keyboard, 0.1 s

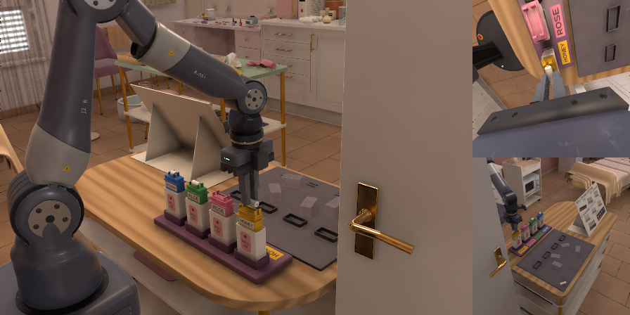R 5 468 918, 0 100 0, 73 -1 69, 12. Base. Camera 647, -2 38 93, 100 5 0

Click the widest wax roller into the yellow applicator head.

> f5 w1 x12
